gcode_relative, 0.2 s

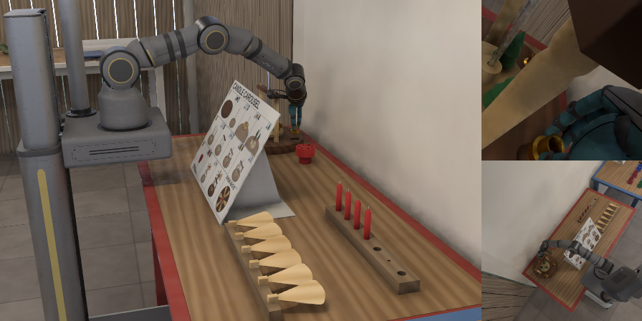R 622 181 75, -1 0 -100, 50 86 0, 12, tips 13 26 104, 21 51 105, 5 50 105. Base. Camera 20 -1516 594, 22 92 -34, 97 -24 -2

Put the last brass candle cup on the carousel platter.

G91 G1 X0.0 Y-0.2 Z-8.5 A0.0 B0.0 C0.0 S0.0
M100 (index) -0.8 -1.2 -0.3
M100 (middle) 0.9 0.2 0.9
